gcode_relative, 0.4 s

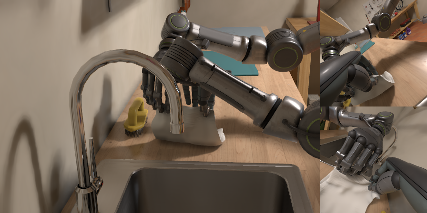R 808 -71 117, 4 26 -97, 17 95 26, 0, tips 18 45 150, 25 62 150, 4 60 151, -15 57 144, -32 60 130. L 699 -50 117, -5 -27 -96, 17 95 -27, 4, tips 18 -47 146, 25 -68 149, 5 -69 148, -15 -65 145, -33 -67 130. Camera 653 1013 527, 15 -92 -35, -99 -14 -4

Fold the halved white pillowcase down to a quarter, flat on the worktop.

T1 G91 G1 X4.9 Y27.3 Z-53.0
T2 G91 G1 X4.9 Y26.4 Z-52.6 A3.0 B-0.6 C0.0 S0.0
